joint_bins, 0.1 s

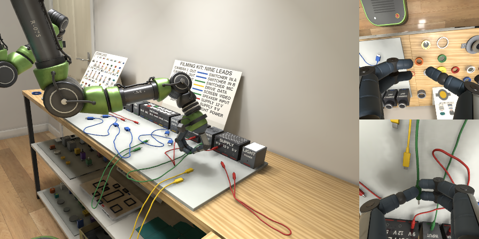R joints 21 8 93 -33 -77 -125, 503 -447 55, 0 0 -100, -25 97 0, 0, tips 0 -9 126, 12 8 131, -12 8 130. L joints 16 -3 138 -38 -109 -137, 371 369 230, 0 0 -100, 18 98 0, 20, tips 0 19 130, 12 -18 131, -12 -18 131. Torso joints 727. Base. Camera -92 -966 447, 67 66 -33, 72 -69 7

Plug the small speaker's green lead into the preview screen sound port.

127 129 131 126 121 132 0 128 128 128 128 128 128 128 128 128 128 128 128 128 128 128 42 128 128 128 128 128 128 128 128 128 128 128 128 128
